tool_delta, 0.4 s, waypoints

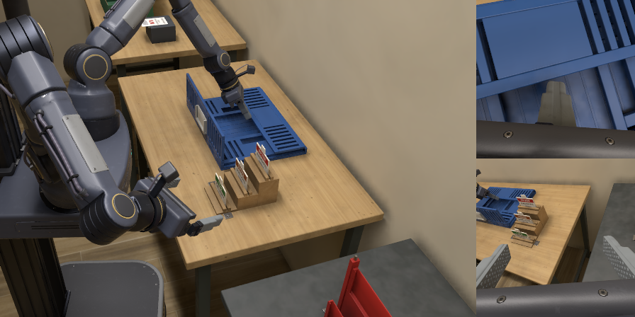R -52 668 709, 54 47 70, 72 17 -67, 110. L 78 973 1477, 50 86 -8, -1 -9 -100, 0. Base. Camera 1024, 3 62 78, 100 -5 0

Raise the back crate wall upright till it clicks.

R500499500500500500500 L491495525503508501500 B500500500
